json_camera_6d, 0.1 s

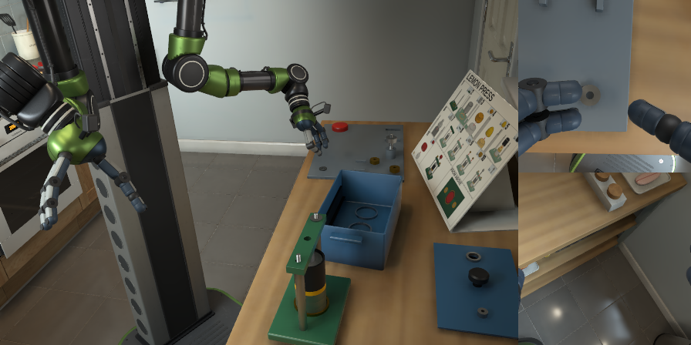R -251 58 736, 36 90 -25, -71 9 -70, 126, tips 0 -75 146, 12 74 147, -12 74 147. L 188 -60 1424, 48 85 23, -29 40 -87, 32, tips 0 25 129, 12 -24 130, -12 -24 131. Base. Camera 707, -9 -88 -47
{"right": {"position": [-0.251, 0.058, 0.736], "rotation": [0.612, -0.425, -0.667, -0.706, 0.086, -0.703], "gripper": 0.126, "thumb": [0.000, -0.075, 0.146], "index": [0.012, 0.074, 0.147], "middle": [-0.012, 0.074, 0.147]}, "left": {"position": [0.188, -0.060, 1.424], "rotation": [0.831, -0.345, -0.436, -0.289, 0.402, -0.869], "gripper": 0.032, "thumb": [0.000, 0.025, 0.129], "index": [0.012, -0.024, 0.130], "middle": [-0.012, -0.024, 0.131]}, "base": [0.000, 0.000, 0.000]}

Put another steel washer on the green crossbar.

{"right": {"position": [-0.251, 0.058, 0.736], "rotation": [0.612, -0.425, -0.667, -0.706, 0.086, -0.703], "gripper": 0.126, "thumb": [0.000, -0.075, 0.146], "index": [0.012, 0.074, 0.147], "middle": [-0.012, 0.074, 0.147]}, "left": {"position": [0.185, -0.054, 1.441], "rotation": [0.849, -0.348, -0.397, -0.206, 0.473, -0.856], "gripper": 0.032, "thumb": [0.000, 0.025, 0.129], "index": [0.012, -0.024, 0.130], "middle": [-0.012, -0.024, 0.131]}, "base": [0.000, 0.000, 0.000]}
